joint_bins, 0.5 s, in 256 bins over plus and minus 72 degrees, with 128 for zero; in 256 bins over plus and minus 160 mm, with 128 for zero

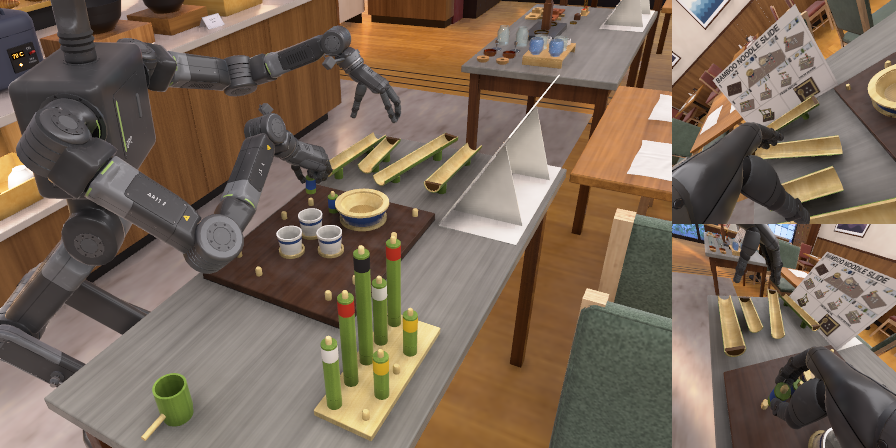R joints 51 5 -63 101 24 -79 64, 441 141 107, -9 33 -94, 96 27 0, 19, tips 16 29 124, 24 62 125, 6 64 125, -10 43 56, -22 42 51. L joints 60 47 -35 77 64 -74 -7, 610 354 174, 0 0 -100, -93 35 0, 96, tips 15 12 123, 21 -106 124, 4 -106 125, -13 -107 122, -28 -104 102. Torso joints 256. Base. Camera 566 -1156 801, -5 84 -54, 100 1 -6

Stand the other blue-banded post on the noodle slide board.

127 127 124 125 126 131 130 12 128 128 128 128 128 128 128 128 128 128 128 128 128 128 128 128 128 128 128 128 128 128 255 128 128 128 128 128 128 128 128 128 128 128 128 128 128 128 128 128 128 128
